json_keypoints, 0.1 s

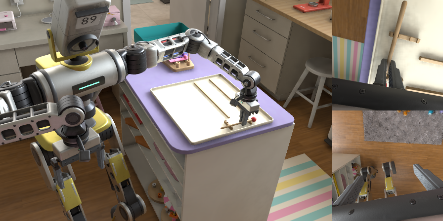R 363 -176 1018, 0 0 -100, 0 -100 0, 110. L 308 601 804, 0 0 -100, -97 25 1, 7. Base. Camera 1034 -448 1719, -62 53 -58, 63 77 2
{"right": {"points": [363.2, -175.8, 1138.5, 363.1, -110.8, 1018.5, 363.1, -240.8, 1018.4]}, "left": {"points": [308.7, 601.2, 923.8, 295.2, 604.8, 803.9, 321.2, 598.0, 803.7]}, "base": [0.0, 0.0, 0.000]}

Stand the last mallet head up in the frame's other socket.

{"left": {"points": [308.7, 601.1, 925.8, 298.5, 603.9, 805.9, 317.8, 598.9, 805.8]}, "base": [-0.2, 0.0, 0.000]}
